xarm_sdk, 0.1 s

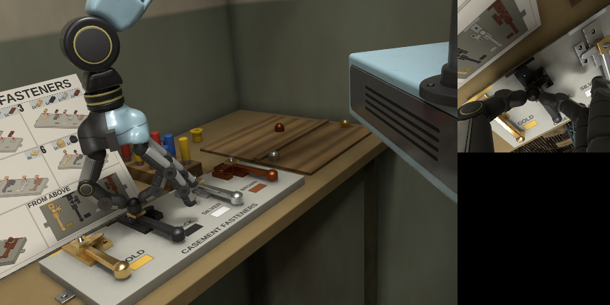R 329 568 65, 1 -6 -100, 16 -99 6, 18, tips 0 -23 158, 30 108 170, 0 18 161, -30 94 176. Base. Camera -372 403 401, 94 -1 -35, -6 -99 -11
arm.set_servo_cartesian([329.3, 567.7, 64.6, 176.4, 0.1, 8.9])
arm.set_gripper_position(103)
arm.move_thumb(0.0, -23.2, 158.3)
arm.move_index(30.3, 107.9, 170.4)
arm.move_middle(0.0, 18.4, 161.0)
arm.move_ring(-30.3, 94.4, 176.4)
base.move(0.0, 0.0, 0.0)

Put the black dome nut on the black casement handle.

arm.set_servo_cartesian([329.3, 568.0, 64.3, 176.4, 0.1, -16.6])
arm.set_gripper_position(20)
arm.move_thumb(0.0, -15.3, 154.2)
arm.move_index(30.3, 108.9, 169.8)
arm.move_middle(0.0, 5.6, 154.2)
arm.move_ring(-30.3, 94.0, 176.5)
base.move(-0.1, 0.0, 0.0)
